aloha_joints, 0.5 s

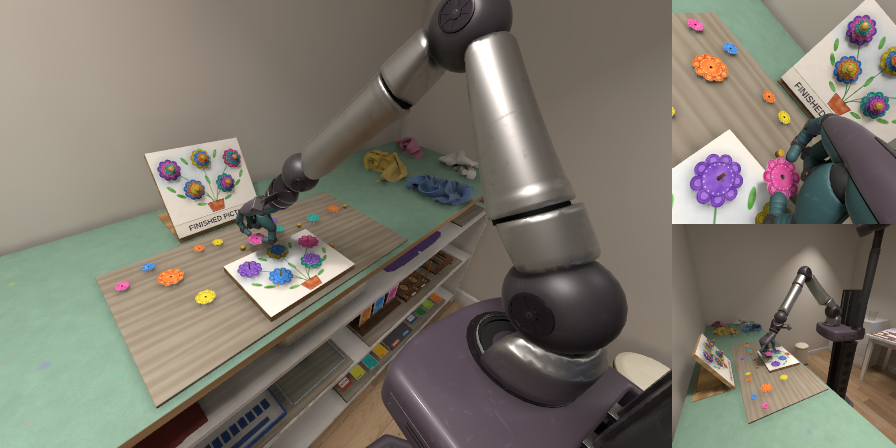R joints 3 44 25 100 -54 6 31, 586 196 82, 0 0 -100, 85 52 0, 21, tips 17 21 107, 17 70 108, 6 45 63, -10 43 56, -22 42 51. Torso joints 742. Base. Camera -3 366 542, 69 -47 -56, -51 -86 9
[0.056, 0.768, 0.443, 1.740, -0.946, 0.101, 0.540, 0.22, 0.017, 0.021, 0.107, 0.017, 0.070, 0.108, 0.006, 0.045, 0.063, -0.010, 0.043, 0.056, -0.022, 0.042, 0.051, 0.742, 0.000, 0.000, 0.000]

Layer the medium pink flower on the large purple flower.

[-0.166, 0.710, 0.254, 1.823, -0.914, 0.002, 0.641, 0.07, 0.016, 0.027, 0.105, 0.018, 0.062, 0.105, 0.006, 0.044, 0.063, -0.010, 0.042, 0.056, -0.021, 0.041, 0.051, 0.742, 0.000, 0.000, 0.000]
